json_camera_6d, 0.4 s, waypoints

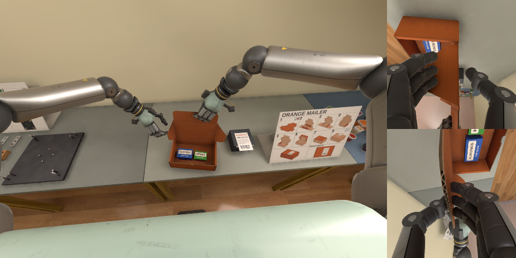R 29 -62 641, -50 46 73, -9 81 -57, 0, tips 0 -9 144, 23 6 147, 0 6 147, -23 6 146. L -152 -4 720, 58 51 64, 8 -82 57, 44, tips 0 32 145, 23 -30 147, 0 -30 147, -23 -30 147. Base. Head -5 54. Camera 762, 0 -58 -81
{"right": {"position": [0.029, -0.062, 0.641], "rotation": [0.863, 0.349, 0.365, -0.086, 0.814, -0.574], "gripper": 0.000, "thumb": [0.000, -0.009, 0.144], "index": [0.023, 0.006, 0.147], "middle": [0.000, 0.006, 0.147], "ring": [-0.023, 0.006, 0.146]}, "left": {"position": [-0.152, -0.004, 0.720], "rotation": [-0.814, 0.276, 0.512, 0.082, -0.816, 0.572], "gripper": 0.044, "thumb": [0.000, 0.032, 0.145], "index": [0.023, -0.030, 0.147], "middle": [0.000, -0.030, 0.147], "ring": [-0.023, -0.030, 0.147]}, "base": [0.000, 0.000, 0.000], "head": [-0.080, 0.948]}

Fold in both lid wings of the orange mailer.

{"right": {"position": [0.029, -0.063, 0.641], "rotation": [0.863, 0.341, 0.372, -0.075, 0.816, -0.573], "gripper": 0.000, "thumb": [0.000, 0.015, 0.130], "index": [0.023, -0.008, 0.140], "middle": [0.000, -0.010, 0.140], "ring": [-0.023, -0.005, 0.140]}, "left": {"position": [-0.142, -0.002, 0.719], "rotation": [-0.787, 0.302, 0.538, 0.082, -0.813, 0.577], "gripper": 0.044, "thumb": [0.000, 0.031, 0.145], "index": [0.023, -0.030, 0.147], "middle": [0.000, -0.030, 0.147], "ring": [-0.023, -0.030, 0.147]}, "base": [0.000, 0.000, 0.000], "head": [-0.081, 0.948]}
